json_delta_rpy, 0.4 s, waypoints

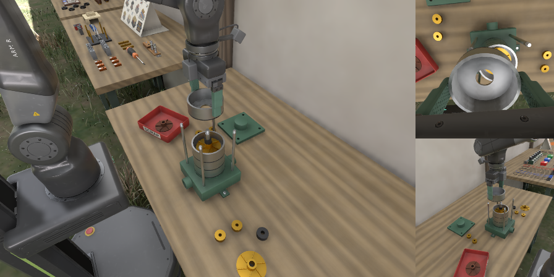R 436 -148 266, 0 0 -100, 2 -100 0, 92. Camera 206 -574 604, 34 63 -70, 86 -51 -4

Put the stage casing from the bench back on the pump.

{"arm": {"position": {"x": -15.4, "y": -29.3, "z": -45.0}, "rotation": {"roll": 0.1, "pitch": 0.2, "yaw": -0.1}, "grip": 0.74}}
